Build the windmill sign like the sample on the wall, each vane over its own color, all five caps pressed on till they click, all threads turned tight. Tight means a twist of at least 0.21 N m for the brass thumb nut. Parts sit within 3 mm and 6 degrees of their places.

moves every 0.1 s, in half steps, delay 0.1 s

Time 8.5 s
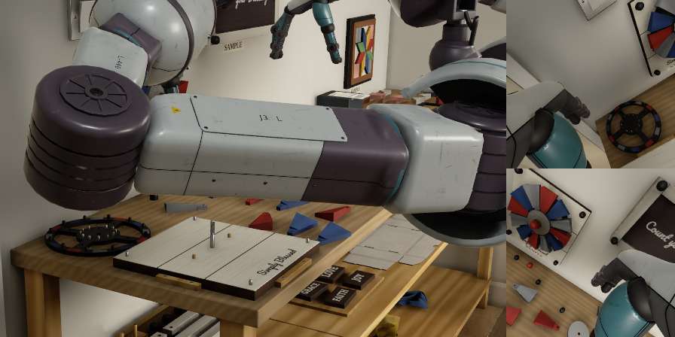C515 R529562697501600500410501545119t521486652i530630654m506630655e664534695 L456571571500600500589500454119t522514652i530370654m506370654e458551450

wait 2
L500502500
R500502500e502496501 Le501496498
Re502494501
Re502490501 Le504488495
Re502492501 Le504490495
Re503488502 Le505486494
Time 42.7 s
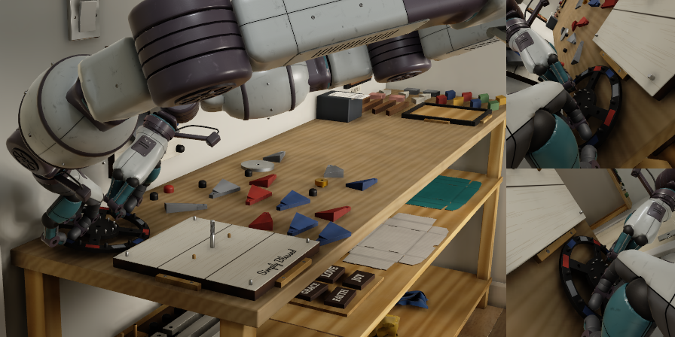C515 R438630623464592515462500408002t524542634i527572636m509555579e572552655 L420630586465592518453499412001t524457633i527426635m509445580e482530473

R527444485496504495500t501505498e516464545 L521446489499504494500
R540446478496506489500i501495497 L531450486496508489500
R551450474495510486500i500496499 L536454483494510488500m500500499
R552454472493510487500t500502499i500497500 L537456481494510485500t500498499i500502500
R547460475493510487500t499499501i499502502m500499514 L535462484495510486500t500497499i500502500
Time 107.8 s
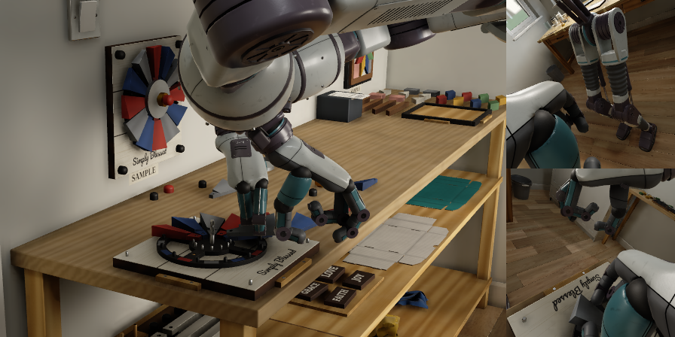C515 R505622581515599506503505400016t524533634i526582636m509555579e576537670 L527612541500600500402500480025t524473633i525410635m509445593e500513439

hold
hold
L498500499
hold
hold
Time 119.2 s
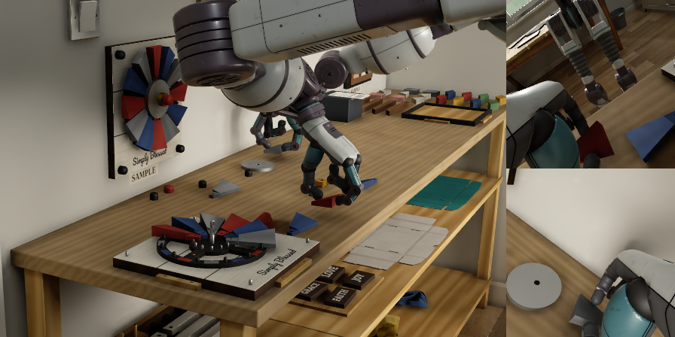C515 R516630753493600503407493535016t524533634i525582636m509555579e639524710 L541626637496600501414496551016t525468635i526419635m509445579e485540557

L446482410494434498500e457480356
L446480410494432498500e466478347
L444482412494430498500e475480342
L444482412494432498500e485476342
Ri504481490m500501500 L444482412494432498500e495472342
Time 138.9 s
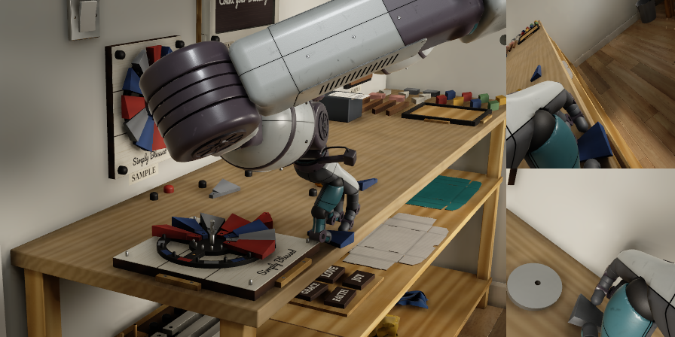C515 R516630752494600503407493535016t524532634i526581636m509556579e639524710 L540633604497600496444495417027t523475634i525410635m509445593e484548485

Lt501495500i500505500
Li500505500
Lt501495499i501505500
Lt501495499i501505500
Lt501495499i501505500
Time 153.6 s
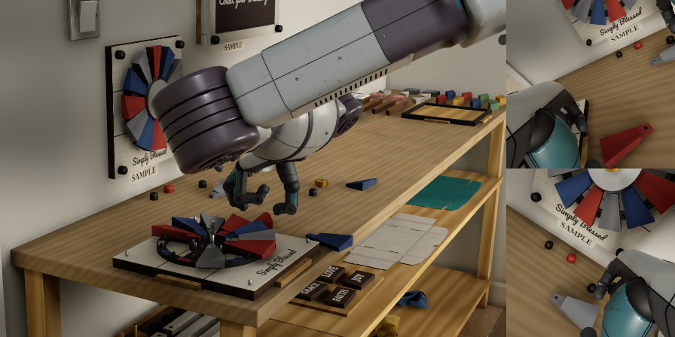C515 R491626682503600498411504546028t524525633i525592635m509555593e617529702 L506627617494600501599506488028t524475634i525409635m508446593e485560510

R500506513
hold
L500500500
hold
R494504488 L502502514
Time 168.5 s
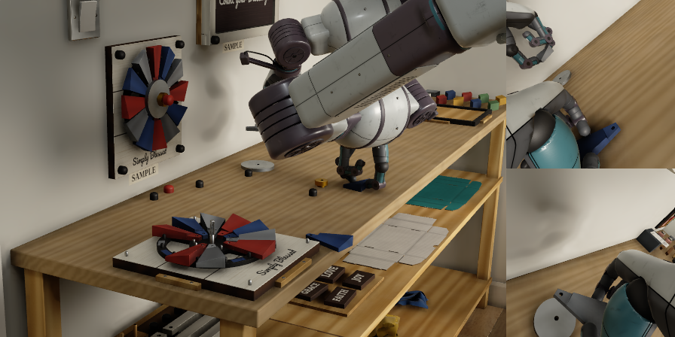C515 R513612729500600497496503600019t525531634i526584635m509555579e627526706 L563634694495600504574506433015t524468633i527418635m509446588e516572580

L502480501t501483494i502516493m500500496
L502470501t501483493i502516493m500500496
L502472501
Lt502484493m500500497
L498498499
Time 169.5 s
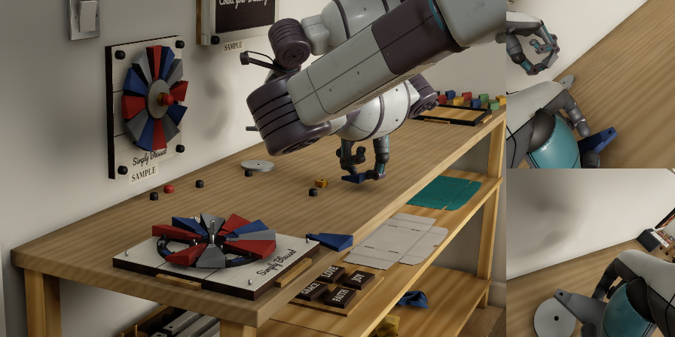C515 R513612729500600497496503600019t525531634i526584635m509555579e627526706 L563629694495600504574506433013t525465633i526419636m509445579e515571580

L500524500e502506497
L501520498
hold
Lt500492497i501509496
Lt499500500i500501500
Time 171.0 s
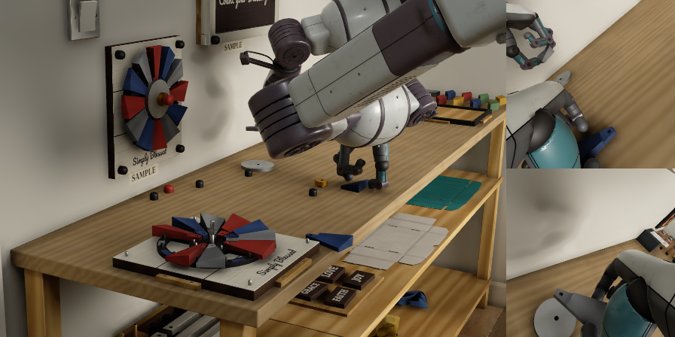C515 R513612729500600497496503600019t525531634i526584635m509555579e627526706 L563633694495600504574506433027t524475633i525408635m509446590e516572580

Rt501518492i503483494m500501499
hold
hold
hold
L500486500
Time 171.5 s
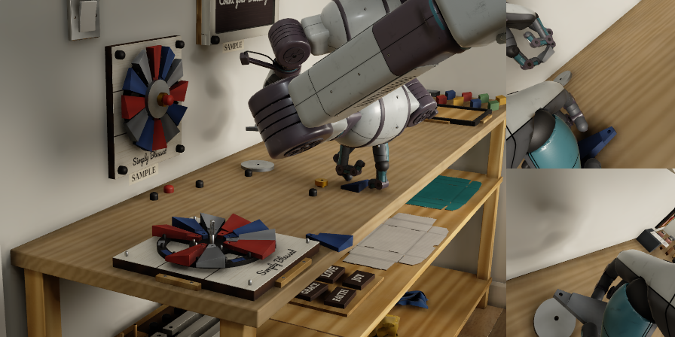C515 R513612729500600497496503600019t525531633i526584636m509556578e627526706 L563633694495600504574506433028t524475633i525408635m509445592e516572580

L497472498
L482466481500496500500
L468474460500492500500e468492470
L461484452500490500500e465494463
L466488459500492500500e473496466
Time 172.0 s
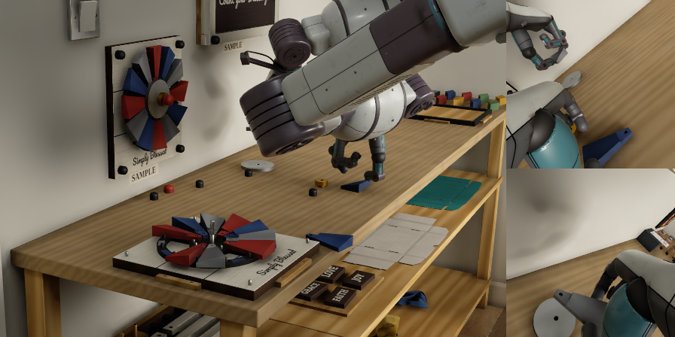C515 R513612729500600497496503600019t525531633i526584636m509556578e627526706 L559627689495600505576507435028t524475633i525408635m509445592e512571577

L480496477500494500500e486500479
hold
hold
hold
L512502514498500499500
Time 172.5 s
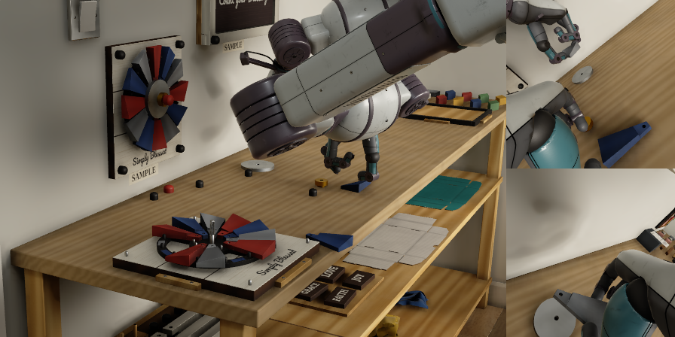C515 R513612729500600497496503600019t525531633i526584636m509556578e627526706 L556627684495600505578507438028t524475633i525408635m509445592e509570572

L522508524498498499500
L525518530
L520528526
L513532515499500502500e519508515
L505532506e512506507
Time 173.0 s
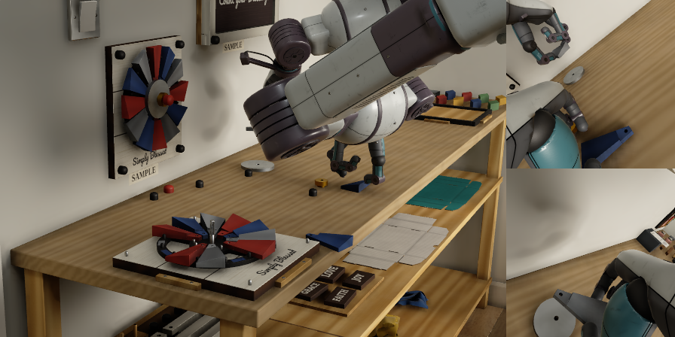C515 R513612729500600497496503600019t525531633i526584636m509556578e627526706 L560631690495600503579506439028t524475633i525408635m509445592e514572577

L500520500500500500500e504504501
hold
hold
hold
Lt500498500i500502500
Lt500495500i501505500
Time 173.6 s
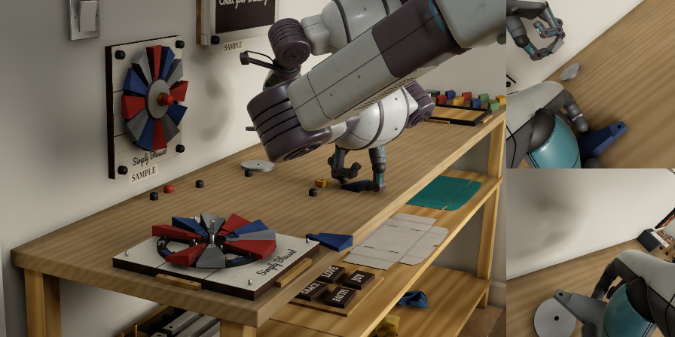C515 R513612729500600497496503600019t525531633i526584636m509556578e627526706 L561634690495600503579506439028t524475633i525408635m509445592e515573578

hold
Lt500496500i501505500
Li500505500
Lt500498500i500505500
Lt500498500i500505500
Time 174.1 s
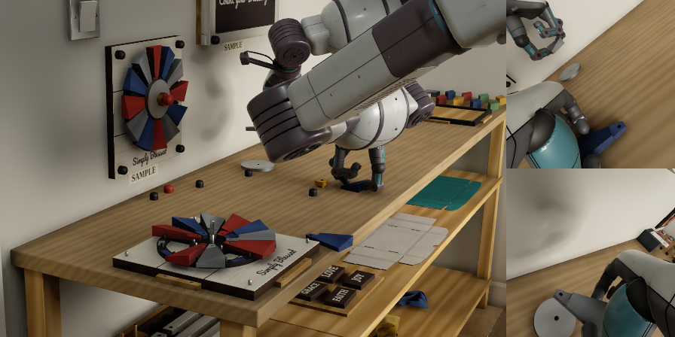C515 R513612729500600497496503600019t525531633i526584636m509556578e627526706 L561634690495600503579506439019t524470633i526415635m509445592e515573578

Lt500499499i500503499
Lt501492497i502509496m500500497
Lt501485495i502514493m500501496
L500500500t501484494i503516492
Rt502517494i502482492 L499494502t501482494i503518492m500500496
L499486502m500500496
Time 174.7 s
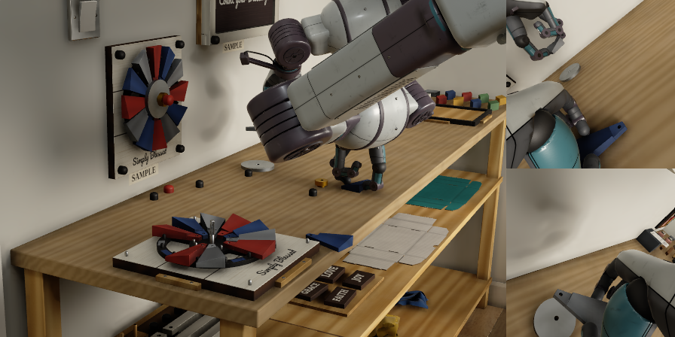C515 R513612729500600497496503600019t525531633i526584636m509556578e627526706 L561634690495600503579506439018t525469633i525416635m509446589e515573578

L500474500t501482493m500500496
L500470500m500500496
L500478500
Lm500500496
hold
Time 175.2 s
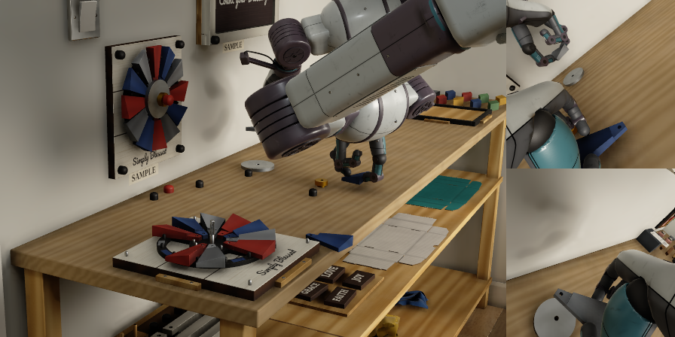C515 R513612729500600497496503600019t525531634i525584636m509556578e627526706 L560629690495600503579506439018t525469634i525417636m509446583e515572579

hold
L495472491m500498498e485486496
L485444473498502499500e468474486
L466428443498504499500e443468459
L452436412496508499500e428470429
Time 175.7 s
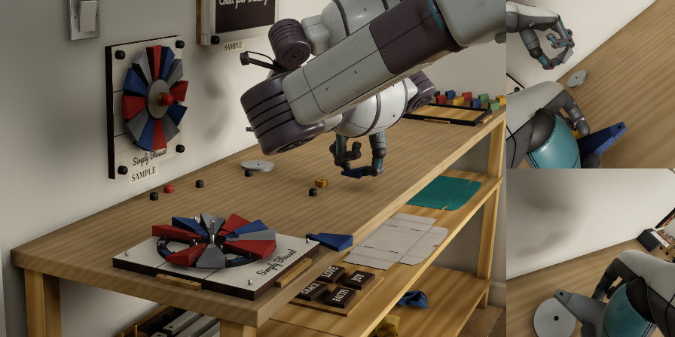C515 R513612729500600497496503600019t525531634i525584636m509556578e627526706 L559623688495600503578506438019t525469634i525417636m509444579e512569578

L439448392493510499500e423470407
L434454386493510499500e424468396
L435464384491510498500e427466388
L435468384491510498500e434464383
L430464388493510499500e440458378
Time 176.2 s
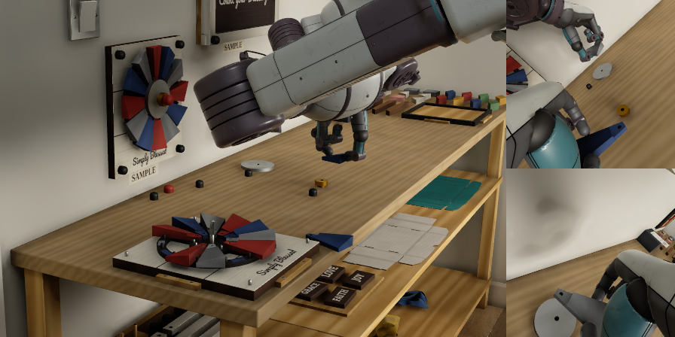C515 R513612729500600497496503600019t525531634i525584636m509556578e627526706 L545610662496600500573503432019t525469634i525417636m509444579e493562554

L426464387493508499500e446454370
L424468388491508498500e452450366
L420466390491510498500e460444363
L417466395493510499500e469438357
L413466397493510499500e480436356
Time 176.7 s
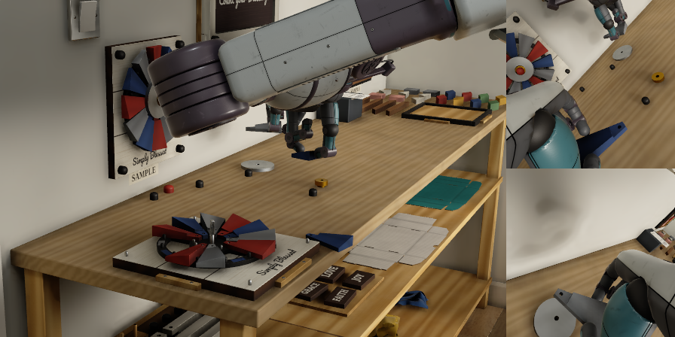C515 R513612729500600497496503600019t525531634i525584636m509556578e627526706 L527602634496600494567499426019t525469634i525417636m509444579e480550522

L410466400493510499500e490432356
L408468403493508499500e500434359
L404466408494508498500e511432362
L403468410494508498500e520436366
L403476410494510501500e528440375
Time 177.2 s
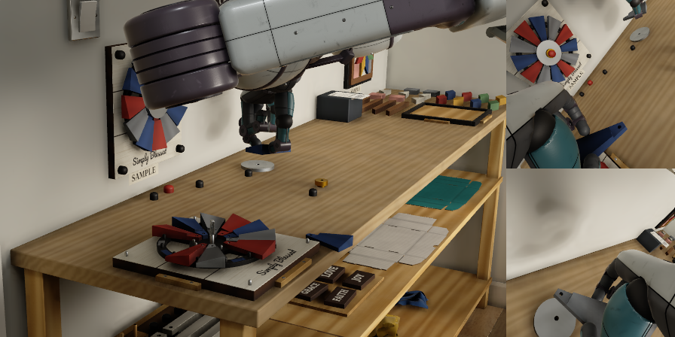C515 R513612729500600497496503600019t525531634i525584636m509556578e627526706 L504593609495599490561495421019t525469634i525417636m509444579e479533485

L403484413494508501500e533446389
L408500416494508501500
L416518420496506499500
L427540428497506500500
L436556438497504500500
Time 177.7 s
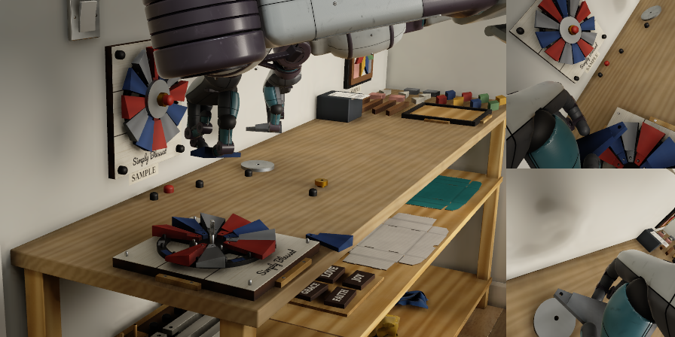C515 R513612729500600497496503600019t525531634i525584636m509556578e627526706 L481592587493599485554491417019t525469634i525417636m509444579e488521458

L451570449497504500500
L462576458
L473580466499502502500
L480580474
L487574480
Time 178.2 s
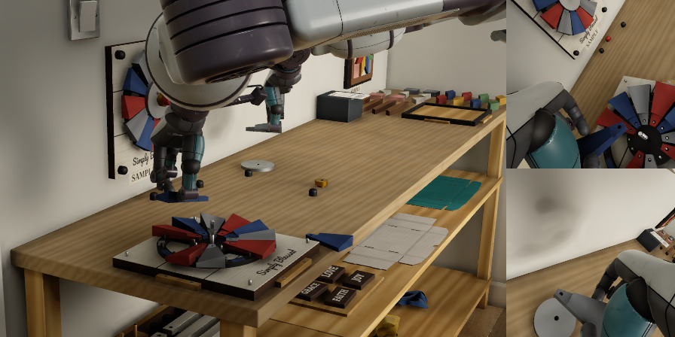C515 R513612729500600497496503600019t525531634i525584636m509556578e627526706 L468609574493598484552490415019t525469634i525417636m509444579e493521449

L493562487e499510504
Rt500518493i503483492 L498536493e498502503
hold
L502502501
hold
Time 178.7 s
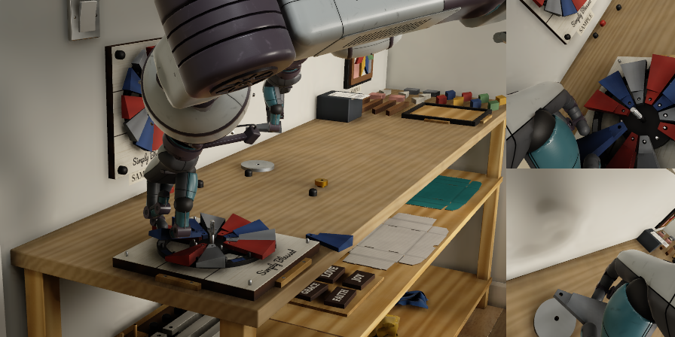C515 R513612729500600497496503600019t524531634i525584636m509556578e627526706 L467621571493598484552490415019t525469634i525417636m509444579e493523450

L500500500
hold
L500502500
L500506500
L500508500
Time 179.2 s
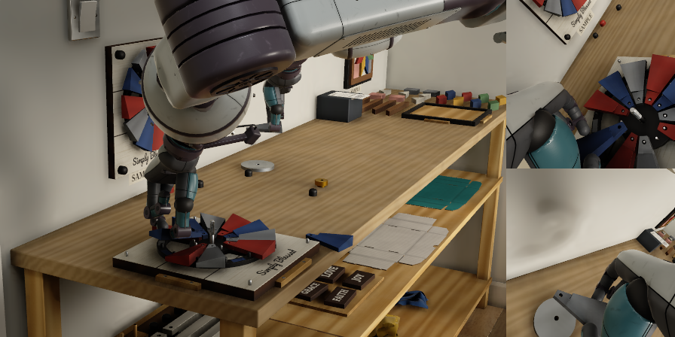C515 R513612729500600497496503600019t524531634i525584636m509556578e627526706 L467622571493598484552490415019t525469634i525417636m509444579e493523450

L500508500
hold
hold
hold
L501500498
L503502500
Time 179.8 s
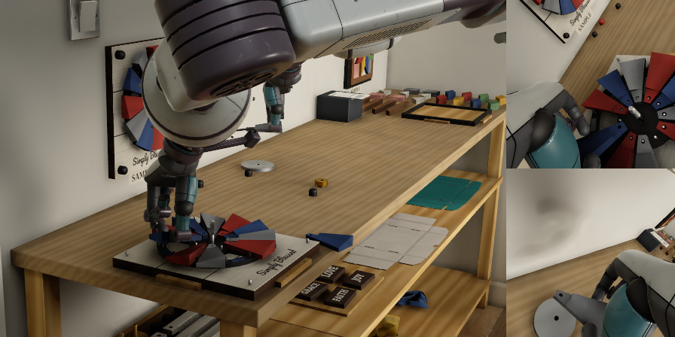C515 R513612729500600497496503600019t524531634i525584636m509556578e627526706 L467623571493598484552490415019t525469634i525417636m509444579e492524450

L503504500
L500506500
L498508499
L500506500
L500504500
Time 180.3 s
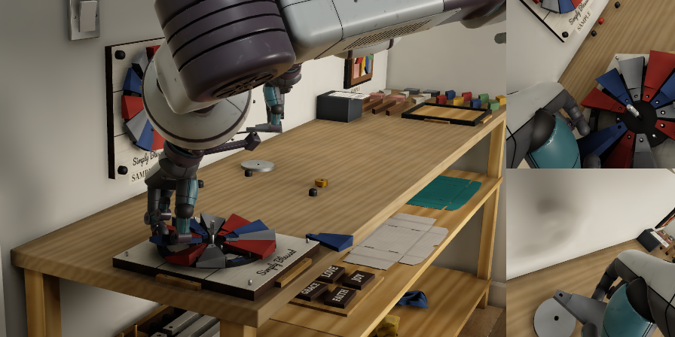C515 R513612729500600497496503600019t524531634i525584636m509556578e627526706 L467624571493598484552490415019t525469634i525417636m509444579e492524451

hold
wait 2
L500502500
L500504500t500486495i503514494
Lt500495498i501505498
Lt500501500i500499500
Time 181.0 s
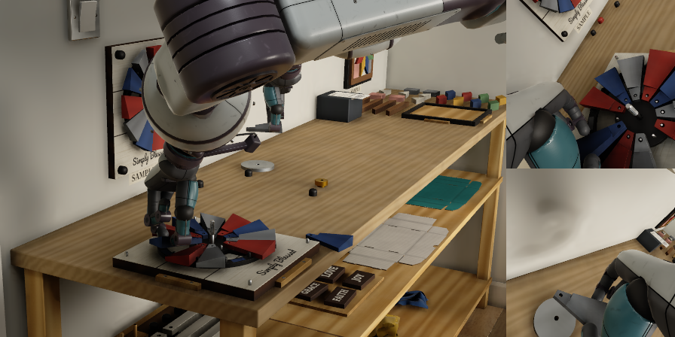C515 R513612729500600497496503600019t524531634i525584636m509556578e627526706 L467625571493598484552490415019t525469634i526417636m509444579e492524451

hold
Lt500502500
Lt500502500i499498500
Lt500504500i499495500m500501506
Li500495500m500502509
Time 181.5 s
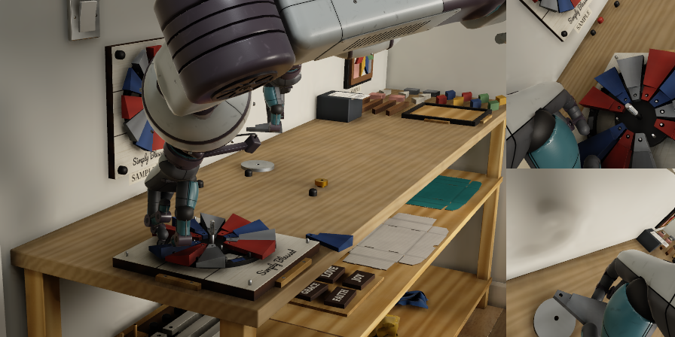C515 R513612729500600497496503600019t524531634i525584636m509556578e627526706 L467625571493598484552490415022t525471634i525415636m509444579e492524451

Li500496499m500502509
Lm500500507
R498500499500498500500 L502498501m500500505
R490500487500484500500 L503482502m500500504
R481500473500468497500 L505464504500504500500
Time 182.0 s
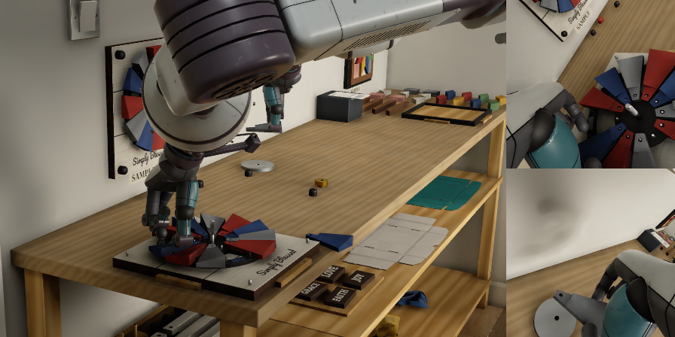C515 R513612729500600497495503600019t524531634i525584636m509556578e627526706 L467625571493598484552490415026t525474634i525410635m509446591e492524451

R470500457500452497500e505490504 L518448499503514500500
R463500446500438497500e505488504 L535446491504526498500
R459500438501432498500e506488502 L555460474505542496500
R459500435501430498500e503490502 L569480460508556493500
R461502437501432498500e499492502 L574496453507564491500
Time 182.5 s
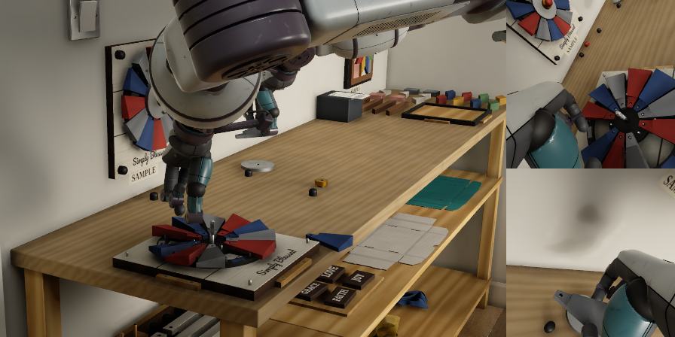C515 R505612717504600499449503586019t524531634i525584636m509556578e628524707 L475614569490599488531492405026t525474634i525410635m509446593e496518444

R461504439501434498500e496494499 L573500455507564491500
R460500444501436498500e491492498 L569496460505560491500
R462500445501438498500e487492497 L568496461505558491500
R464504445501436498500e482494497 L571498461504560488500
R461500442501432498500e478490493 L572498459503562487500
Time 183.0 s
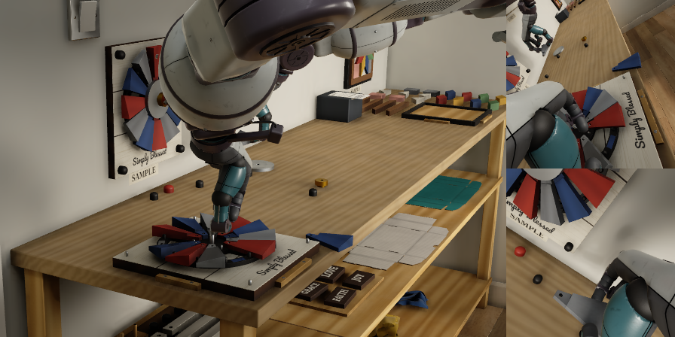C515 R495613702506600504411504545019t524531634i525584636m509556578e625522706 L494613558493600498478496403026t525474634i525410635m509446593e504511433

R459500438501430498500e469490488 L565498462501556488500
R458502437500430500500e463494486 L553500470500546490500
R458502437502430501500 L533500480499530492500
R459504435502430501500
R459502433503430500500 L504500498
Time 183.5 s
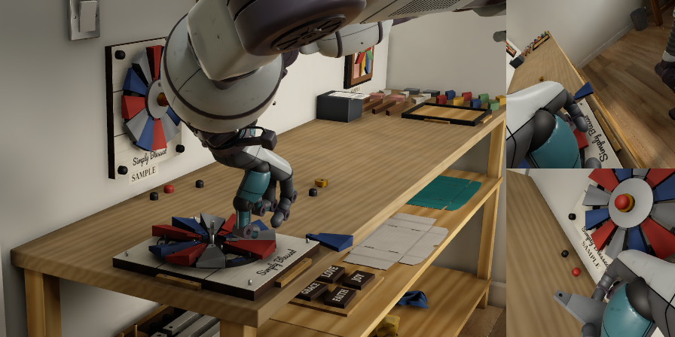C515 R485613686503599510401505486019t524531634i525584636m509556578e617520703 L507612551499600501442500418026t525474634i525410635m509446593e506509431

R461502427503430500500
R462502412503430502500
R463504398503430502500e442538460 L500502500500502500500
R465504385505434504500e436528455
R467504376505440504500e434522454 L500500500500500500500
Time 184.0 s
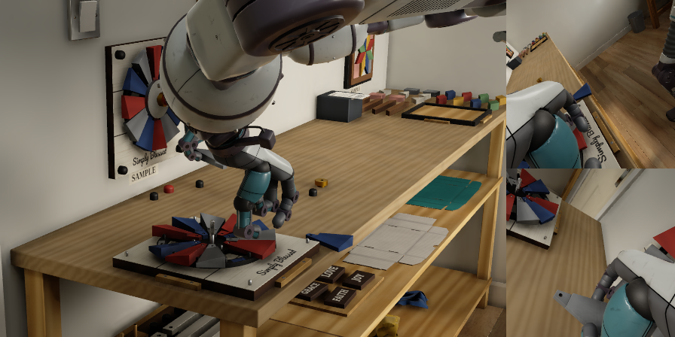C515 R475614665495599513428505431019t524531634i525584636m509556578e604529695 L507612551500600500441500419026t525474634i525410635m509446593e506510432

R472502372505448504500e440520454 L498500499
R478504372505456504500e441516455
R482500373505462504500e446510456
R485504372502466504500e449510455
R486504371502470504500t502517493
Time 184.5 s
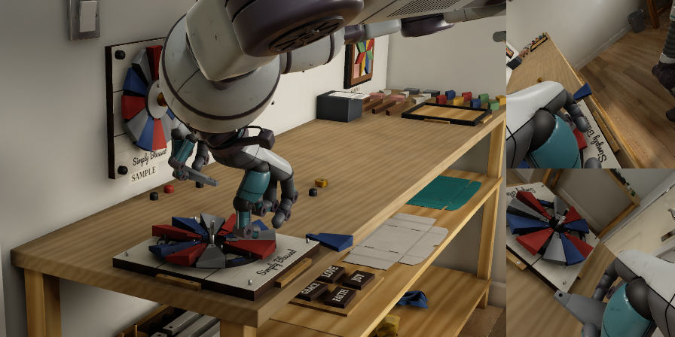C515 R469614632486598513461507408019t524531634i525584636m509556578e589533684 L507612551500600500442500419026t525474634i525410635m509446593e506510432

R486502371502472504500
R488502369502474504500e450508446
R488502372501474506500e450506444
R485504375501474506500e450508441
R487512379501474506500e452520435
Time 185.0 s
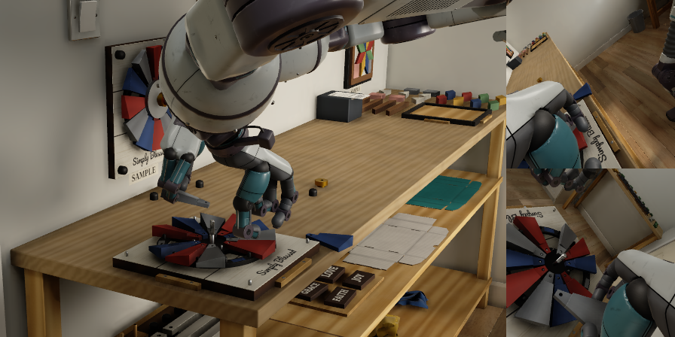C515 R466615599479597510485507401019t524531634i525584636m509556578e576535671 L507612551500600500442500419026t525474634i525410635m509446593e506510432

R487522399502480504500e465544437
R485532438502486504500e480550447
R489536471
R493518492499498502500
hold
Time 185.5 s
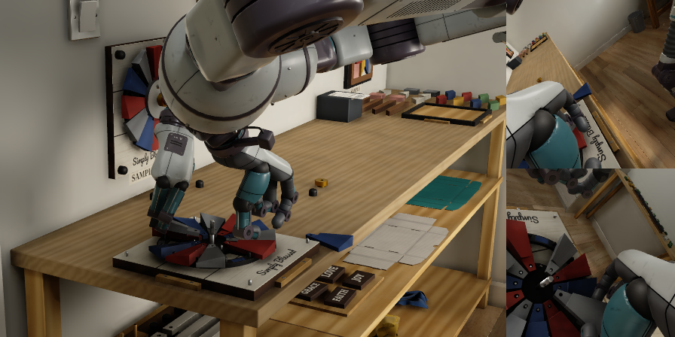C515 R462621581475597508498508400019t524531634i525584636m509556578e568544657 L507612551500600500442500419026t525474634i525410635m509446593e506510432

hold
hold
R500504497500496500500
R498508496500492500500 L500500500
R500510497
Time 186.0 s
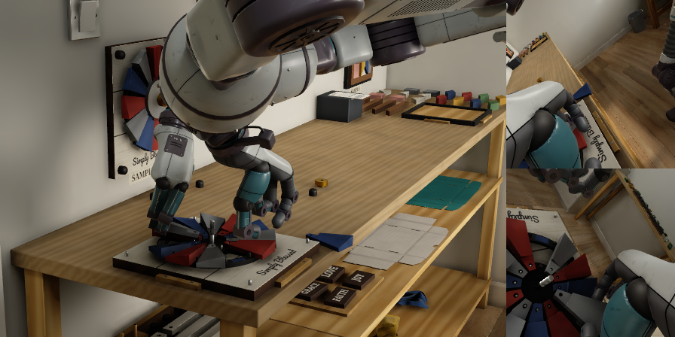C515 R462622580475597507500507400019t524531634i525584636m509556578e568545656 L507612551500600500442500419026t525474634i525410635m509446593e506510432

R500506500
hold
hold
hold
R498500499
hold
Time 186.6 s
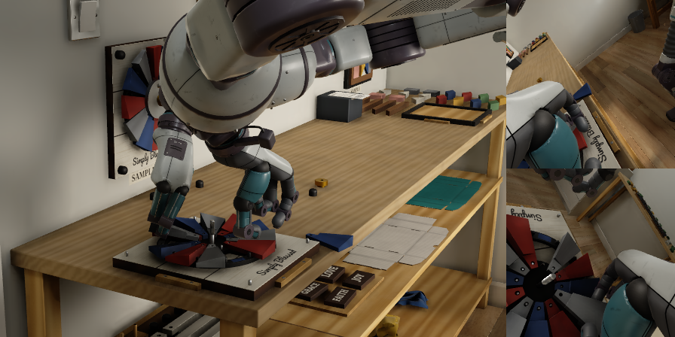C515 R462623580475597507501507400019t524531634i525584636m509556578e568546655 L507612551500600500442500419026t525474634i525410635m509446593e506510432

R498502499
R500504500
R500506500
R500506500
hold
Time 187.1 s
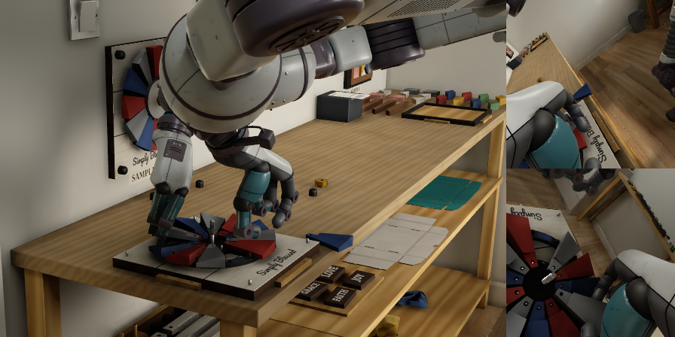C515 R462624580475597507501507400019t524531634i525584636m509556578e568546654 L507612551500600500442500419026t525474634i525410635m509446593e506510432

R500502500
hold
hold
R500502500t502518493i504482491 L514498473500512500500
R500504500 L526494440500526500500
L542492406500538500500
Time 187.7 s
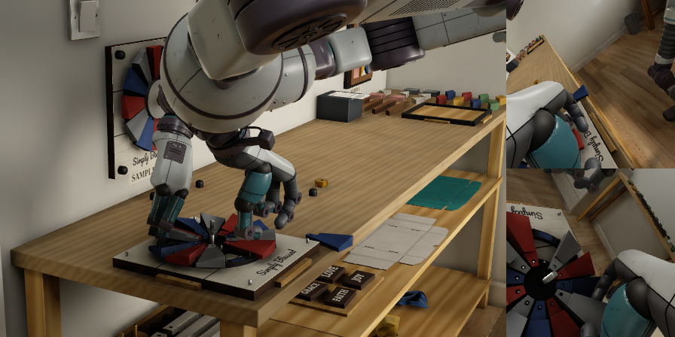C515 R462625580475597507501507400019t525531634i526584636m509556578e568547654 L509612548500600500437500422026t525474634i525410635m509446593e507509431

R501500498501500498500 L548490393500544500500
L546490401497540500500
Rt501514495i501486494 L533492427497532500500
Rt500505498i500495498 L519496462498518499500
Rt500499500i500501500 L505500486
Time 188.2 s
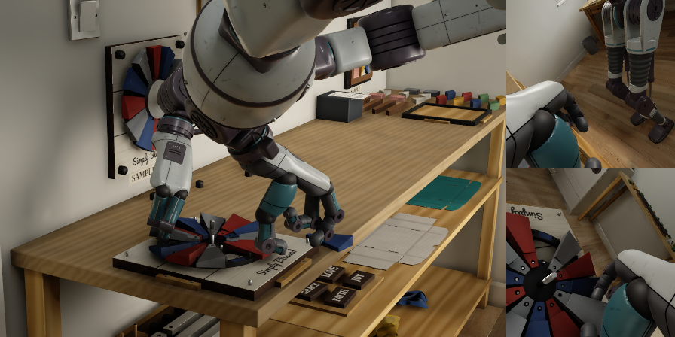C515 R462625580476597507501508400019t525531634i527584636m509556578e568547654 L519609526499600501416500445026t525474634i525410635m509446593e518500421

hold
Rt500498500i500501500
Ri500502500
Rt500496500i499505500m500499505
Rt500497499m500498509
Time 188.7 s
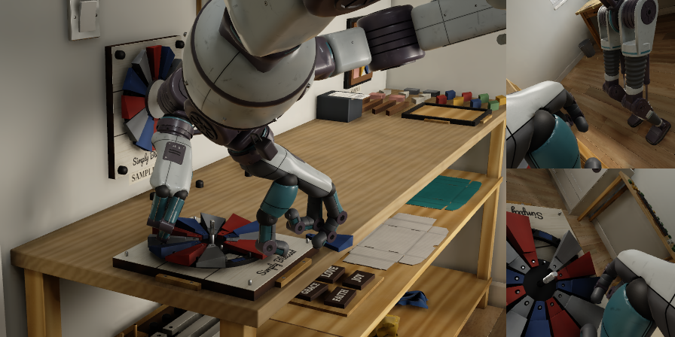C515 R462625580476597507501508400022t525529634i527586636m509556578e568547654 L519610525500600500416500446026t525474634i525410635m509446593e518499421

Ri499504499m500499510
Ri499501499m500500508
R500498500m500500505
R506480499m500500503
R514460498500502500500t499498500i499502500m500500502
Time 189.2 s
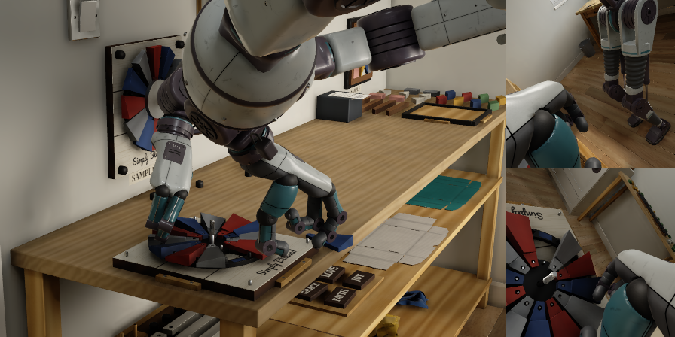C515 R462625580476597507501508400025t525526633i525590635m509554591e568547654 L519610525500600500416500446026t525474634i525410635m509446593e518499421

R534438501498516499500t498495505i498505505e520460553
R556432506498532496500t496492510i498505508e535446575
R573446511496548495500t495493511i498505509e548444585
R582470515495558494500i499504507e557466580
R588492517493562492500t499500502i499504504e573518572
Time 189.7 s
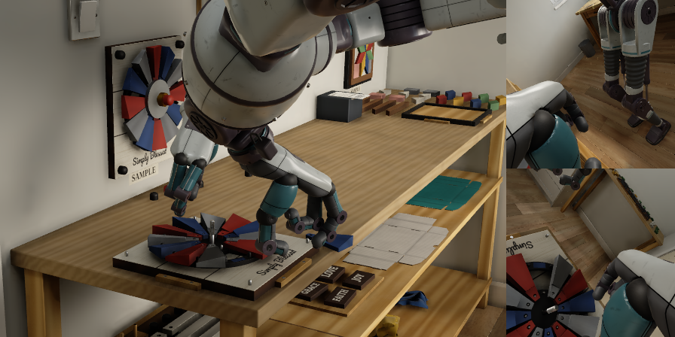C515 R475611582480597512476507403038t520517644i523597644m509554593e574536667 L519609525500600500416500446026t525474634i525410635m509446593e518499421

R587500519491566493500t500500501e584564558
R586508523491570493500t501500500e586574549
R586510526492572494500t502499501
R587514524491574495500
R588516523492574497500
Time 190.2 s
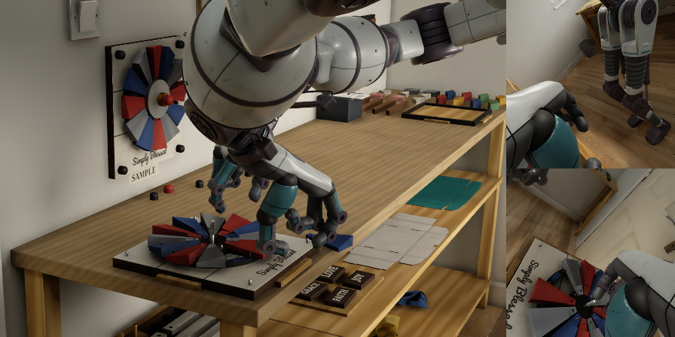C515 R498612587494599513426504433040t521517646i522600647m509554593e594547682 L519610525500600500416500446026t525474634i525410635m509446593e518499421

R590518524491574498500
R590518524491572498500
R592520525491572498500e577570499
R592518525493572499500e572566492
R592518525493574502500e569568485
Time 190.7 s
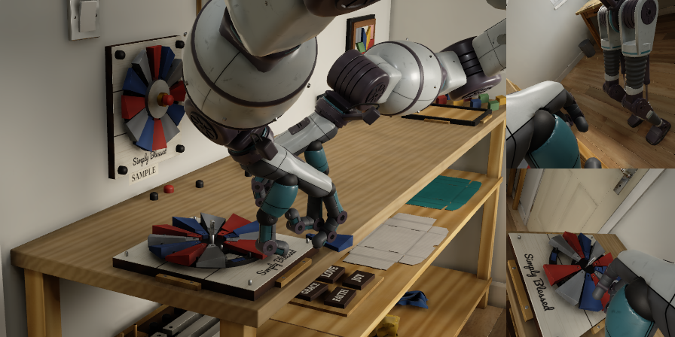C515 R521616593501600505400501490040t522517646i522600647m509554593e615565686 L519609525500600500416500446026t525474634i525410635m509446593e518499421

R592522525493572502500e568570477
R578528520496562502500e558562474
R559536515497544500500e544548476
R534532508501526498500e525530484
R513520503
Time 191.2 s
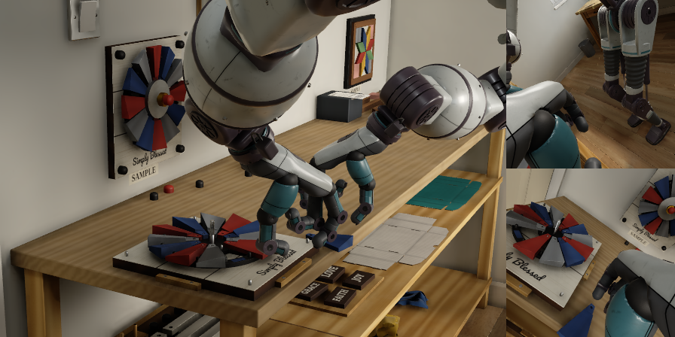C515 R540622598499600499409499541040t522517646i522600647m509554593e633581682 L519610525500600500416500446026t525474634i525410635m509446593e518499421

R500504500501502498500
hold
hold
hold
Re488488509
Re474466520
